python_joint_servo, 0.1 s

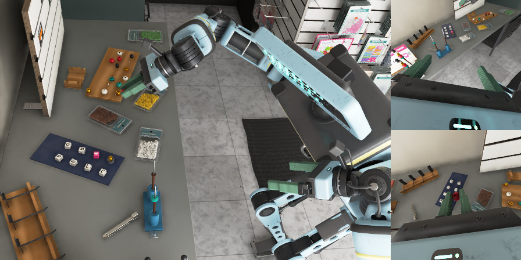R joints 147 42 -86 101 -120 78 64, 679 -215 1024, 81 -4 -58, -5 -100 -1, 18. L joints 114 61 -15 141 102 -84 17, 378 191 1072, 60 -62 -50, -79 -53 -29, 110. Torso joints 233. Base. Camera 830 684 1832, -27 -64 -72, -95 28 11
right.servo_j([2.573, 0.737, -1.503, 1.763, -2.100, 1.367, 1.114])
right.gripper.move(0.018)
left.servo_j([1.993, 1.073, -0.254, 2.469, 1.788, -1.470, 0.296])
left.gripper.move(0.110)
torso.move(0.233)
base.move(0.000, 0.000, 0.000)

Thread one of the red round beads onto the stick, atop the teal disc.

right.servo_j([2.575, 0.648, -1.497, 1.774, -2.100, 1.385, 1.163])
right.gripper.move(0.012)
left.servo_j([1.991, 1.074, -0.253, 2.470, 1.788, -1.469, 0.295])
